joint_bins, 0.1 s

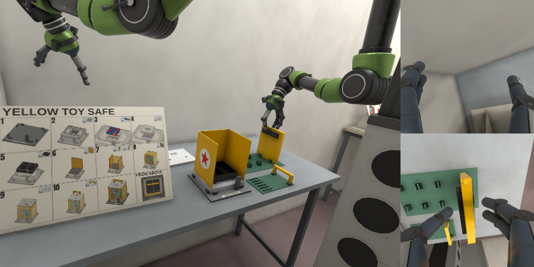R joints 25 -14 111 35 -103 81, 353 -289 167, -1 -9 -100, -17 -98 9, 46, tips 0 -32 145, 12 31 146, -12 32 146. L joints 31 40 63 33 -110 20, 702 479 339, 59 -2 -80, -50 -80 -35, 126, tips 0 75 145, 12 -74 147, -12 -74 147. Torso joints 830. Base. Camera -138 570 410, 72 -62 -32, -62 -78 11

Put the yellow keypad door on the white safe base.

128 128 127 128 129 127 77 128 129 128 128 127 128 128 126 128 128 128 128 128 128 128 255 128 128 128 128 128 128 128 128 128 128 128 128 128
